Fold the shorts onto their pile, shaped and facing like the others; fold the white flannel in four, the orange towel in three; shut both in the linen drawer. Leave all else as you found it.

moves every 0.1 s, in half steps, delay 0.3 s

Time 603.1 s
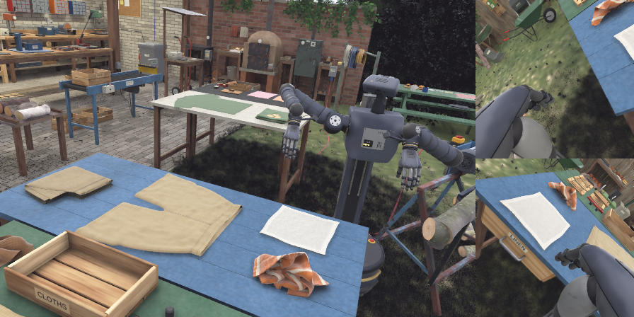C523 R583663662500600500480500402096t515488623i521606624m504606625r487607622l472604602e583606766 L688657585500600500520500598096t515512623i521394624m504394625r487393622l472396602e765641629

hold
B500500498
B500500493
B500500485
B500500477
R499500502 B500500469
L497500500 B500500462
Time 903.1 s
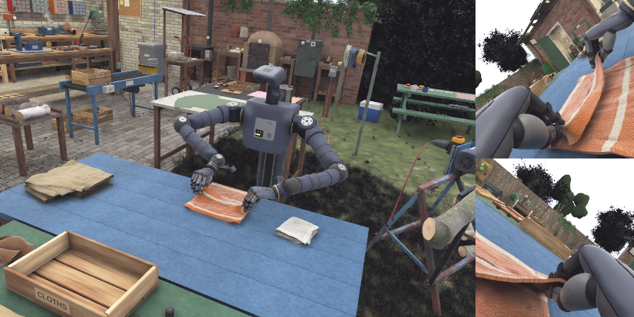C523 R472703610474577441469436430000t515541624i522550626m504547626r487547622l472549609e436654708 L525702587444582489580557517000t515454624i522444627m504457623r488454622l473451609e637677639

Rt504527486i498485493m501496496r500506501l499506501 L500500500t504475486i498519492m500498499r499493501l498494501
R499500502t501502497i499505499m500511499r499514501l498514501 Lt501502498i499499498m499483502r499484501l498483501
Rt500482500i500519501m500526502r500523501l500522500 L500502500t500522501i499485499m498472503r499474502l499476500
Rt500477501i500522500m500522501r500517500l501519499 Lt500528502i496485499m499475504r500482500
Rt501477501i500519498m500518499r501509499 Lt501530502i497483498m501483501r501492498l501491499
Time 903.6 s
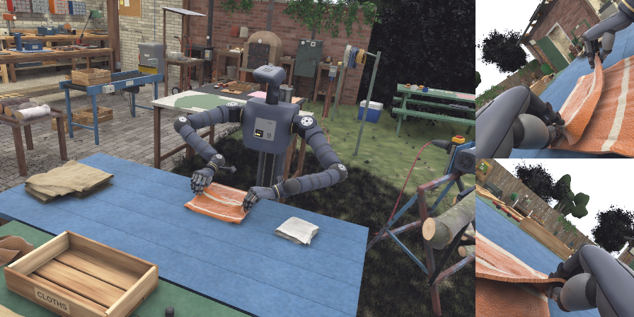C523 R472703610474577441469436430000t515541624i521550626m504547626r487548622l472550609e436654708 L525702587444582489580557516000t515454624i523445627m504457623r487452622l473450610e637677639

Rt500491500i500508499m500505498r501506499l501506499 Lt500512500i497490498r501497498l501496499
R500500500t500499500i500501500 Lt500501500
Lr500497500
Li499499500
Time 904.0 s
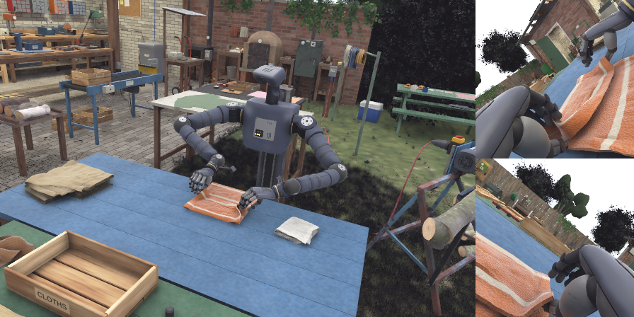C523 R472703611474577441469436430034t515522624i521571626m504571626r487569622l472572609e436654709 L525703587444582489580557516034t515478625i522429626m503430626r487430623l471427610e637677639

Li499500501
R500500500
R500502500 Li499501501m501502500
L502502501m501502499
R499502502 Lm501502499
L501502498i500501500m501502499
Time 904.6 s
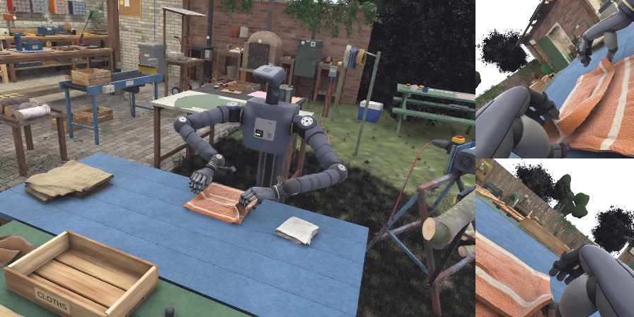C523 R472703610474577441469436430037t515521624i521572625m504573625r488573622l473575609e436654709 L525703587444582489580557516039t515479625i520425625m504426626r487427622l472425609e637677639

Li500501500m501502499
R500502500 L500502500
Li500501500
R500502500
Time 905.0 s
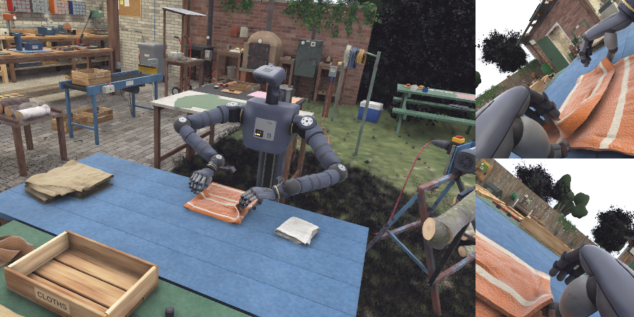C523 R471703611474577441469436430037t515521624i521572625m504573625r488573622l473575609e436654709 L525703587444582489580557516038t515479625i520426625m504427625r487427622l472425609e637677639

L502500501
hold
hold
L500500500
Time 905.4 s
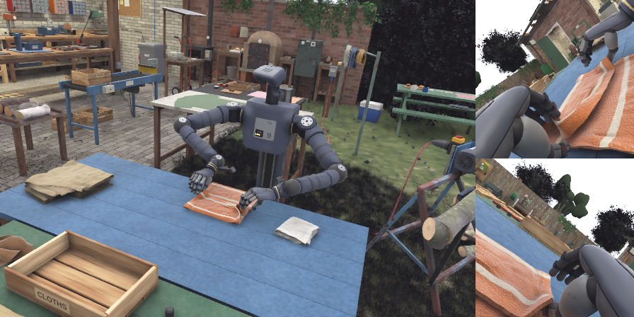C523 R471704611474577441469436430037t515521624i521572625m504573625r488573622l473575609e436654709 L525703587444582489580557516036t515479625i521428625m504428625r487427622l472425609e637677639

hold
R499500502
R500500507 L506500499m501500500
R502500514 L511500498i499500501
R503500519 L518500498m500499500
R504498522 L523500499
R506500526 L526500501i499501500
